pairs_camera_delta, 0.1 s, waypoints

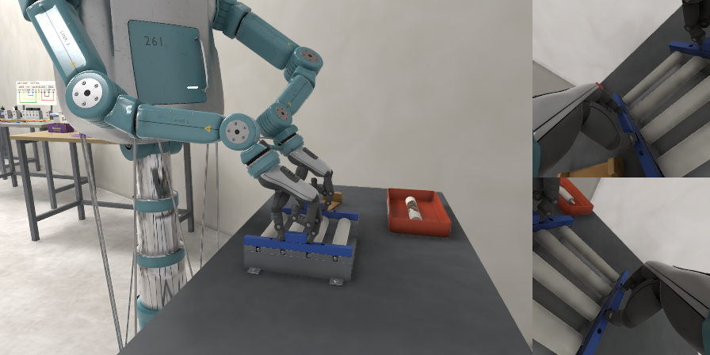R 60 109 725, 1 98 22, 96 5 -27, 24, tips 16 19 124, 14 71 125, 6 45 63. L 115 63 913, 0 98 21, -96 -6 28, 24, tips 15 -19 124, 15 -73 125, 7 -44 63. Base. Camera 359, 0 -97 -24

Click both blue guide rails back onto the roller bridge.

R: position x=-2 y=-1 z=-2 rotation rx=+0.7 ry=+0.5 rz=+0.3 grip=-16 thumb thumb_x=+2 thumb_y=+29 thumb_z=-8 index index_x=+4 index_y=-26 index_z=-9 middle middle_x=+0 middle_y=+0 middle_z=+0 | L: position x=+0 y=-1 z=+1 rotation rx=+0.6 ry=+0.0 rz=+0.1 grip=-14 thumb thumb_x=+1 thumb_y=-16 thumb_z=-3 index index_x=+2 index_y=+15 index_z=-3 middle middle_x=+0 middle_y=+0 middle_z=+1 | base forward=+0 left=+0 turn_left=+0.0
